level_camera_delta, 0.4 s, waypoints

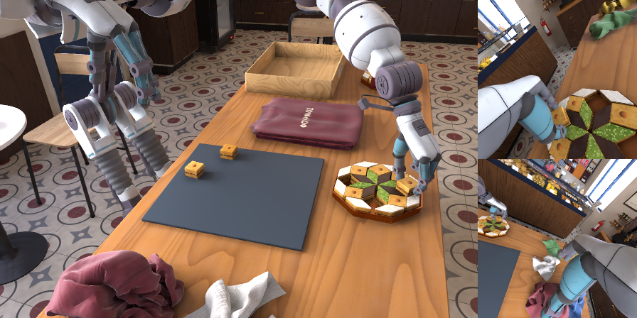R -210 246 630, 0 100 0, 79 0 -61, 119, tips 21 -14 152, 30 130 154, 6 130 155. L 394 597 791, 0 100 1, -41 -1 91, 21, tips 22 -29 153, 22 -86 155, 9 -55 81. Base. Camera 652, -2 54 84, 100 5 0

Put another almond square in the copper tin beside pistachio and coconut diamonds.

R500500500 L500500500500500500503t500502500i500498500m500500500 B500500500
